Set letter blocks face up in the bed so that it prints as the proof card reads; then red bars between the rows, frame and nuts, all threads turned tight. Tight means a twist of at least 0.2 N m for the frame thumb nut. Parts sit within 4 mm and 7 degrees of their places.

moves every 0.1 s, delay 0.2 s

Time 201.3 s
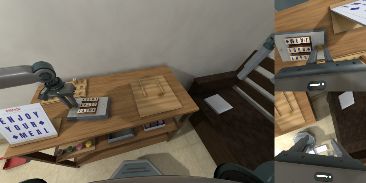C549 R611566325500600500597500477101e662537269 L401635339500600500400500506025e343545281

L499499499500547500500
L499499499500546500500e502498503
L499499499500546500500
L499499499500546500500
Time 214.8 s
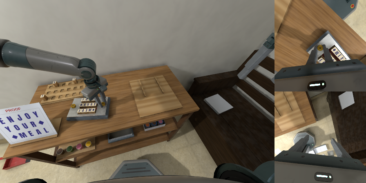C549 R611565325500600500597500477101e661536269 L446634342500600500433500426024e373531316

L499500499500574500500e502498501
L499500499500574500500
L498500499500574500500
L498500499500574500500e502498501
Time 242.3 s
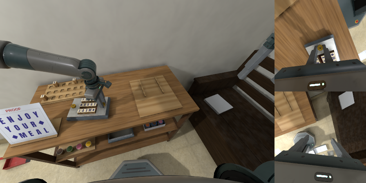C549 R611565325500600500597500477101e661537269 L446635342500600500485500401024e372532316

hold
L499499499501523500500
L499499499501546500500e503499501
L499499499500564500500
L499499499500570500500
L499499499500573500500e502498501
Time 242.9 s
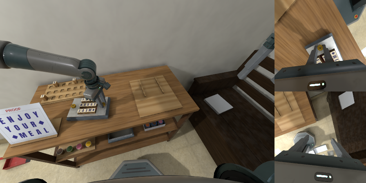C549 R611565325500600500597500477101e661537269 L446635342500600500457500410024e373532316

L499499499500573500500
L499499499500574500500
L499499499500574500500e502498501
L499499499500574500500
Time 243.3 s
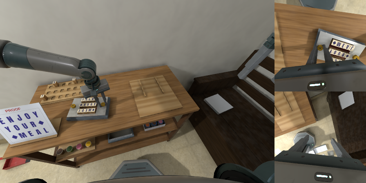C549 R611565325500600500597500477101e661536269 L446634342500600500405500469024e373531316

L498499499500572500500
L498499499500565500500e502498501
L498499499501557500500
L498499499501550500500
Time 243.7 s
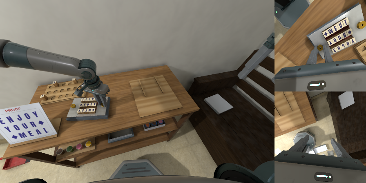C549 R611565325500600500597500477101e661536269 L446634342500600500413500549024e373531316

L498499499500547500500
L497499499500546501500e501499501
L497499499501546501500
L497499499501546501500
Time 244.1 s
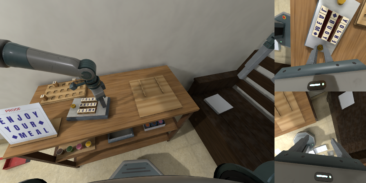C549 R611565325500600500597500477101e661536269 L446635342500600500454500589024e373531316

L497499499501546501500e502497501
L497499500501546501500
L497499500501546501500
L497499500501546501500
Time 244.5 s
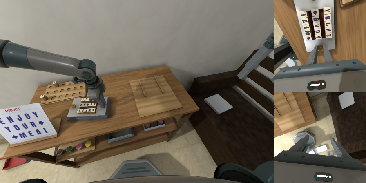C549 R611565325500600500597500477101e661536269 L446635342500600500505500600024e373530316

L497499500501546501500e502498501
L497499500501546501500
L497499500501546501500
L497499500501546500500
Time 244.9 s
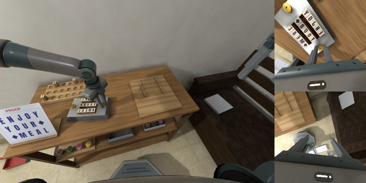C549 R611565325500600500597500477101e661536269 L446635342500600500554500584024e373530316

L497499501501544500500e503499501
L499499499500487500500
hold
hold
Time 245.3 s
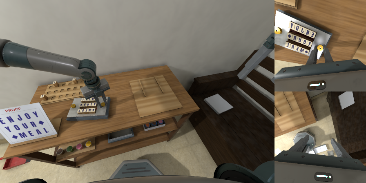C549 R611565325500600500597500477101e661536269 L446635342500600500587500550024e373530317

hold
hold
L499499499500509500500
L499499499500522500500
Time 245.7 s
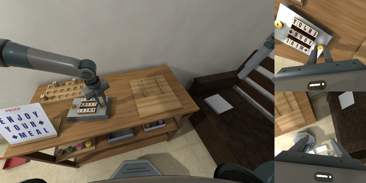C549 R611565325500600500597500477101e661536269 L446635341500600500571500570024e373530316

L499499499500534500500
L499499499500539500500e501500501
L499499499500540500500
L500499499501540500500
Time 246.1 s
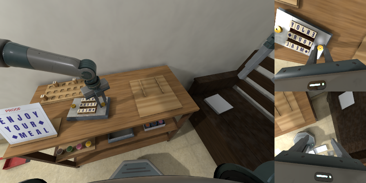C549 R611565325500600500597500477101e661536269 L446635341500600500585500552024e373531316

L500499499501539500500e502498501
L500499499500536499500
L500499499500526499500
L500499499500514500510
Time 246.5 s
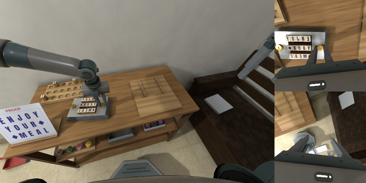C549 R611565325500600500597500477101e661537269 L446635342500600500599500512026e374530317

hold
hold
L499500499500501500500
hold
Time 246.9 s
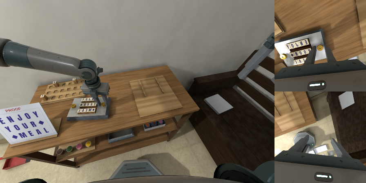C549 R611565325500600500597500477101e661536269 L446634341500600500600500496036e374530317

hold
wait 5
L498499498
hold
L499499499
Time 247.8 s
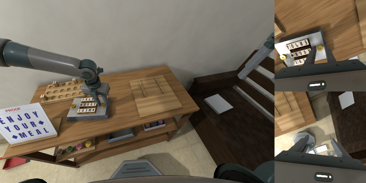C549 R611565325500600500597500477101e661536269 L446635341500600500600500495036e374530317

hold
hold
L499486499
L502472499
L514459500e507474499
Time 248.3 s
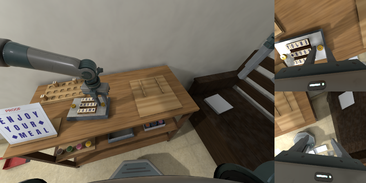C549 R611565325500600500597500477101e661536269 L446634341500600500600500495036e373529316

L530453500e521469507
L548451502e539467517
L562451503500500500527e551468522
L570453503e559470524
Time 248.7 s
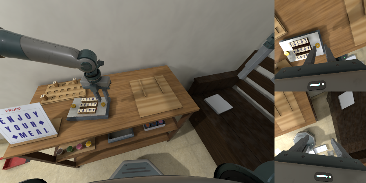C549 R611565325500600500597500477101e662536269 L454620342500600500600500495036e379520318

L570456503500500500532e560473522
L560462502e551477516
L546471501e541484511
L528482500
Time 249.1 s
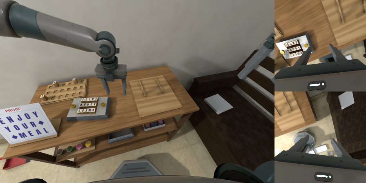C549 R611565325500600500597500477101e661536269 L476606344499600500600501495079e397511325

hold
L504496499500500499500
hold
hold
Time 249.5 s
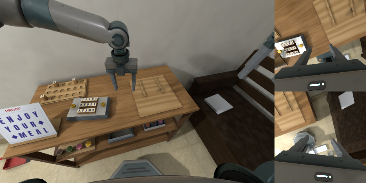C549 R611565325500600500597500477101e661536269 L483601344500600500600500495079e404508326

hold
hold
hold
hold
